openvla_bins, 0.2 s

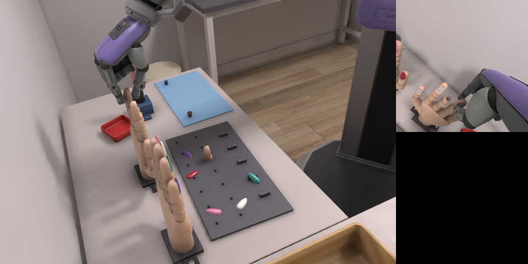R -126 -68 631, 10 78 62, -88 35 -30, 0, tips 15 37 121, 16 64 122, 7 32 71, -7 29 65, -17 31 56. Base. Camera 1312, -11 -78 -61

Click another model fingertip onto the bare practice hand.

128 128 128 128 128 128 24 128 120 128 128 131 128 128 127 134 128 127 132 127 128 134 128 128 128
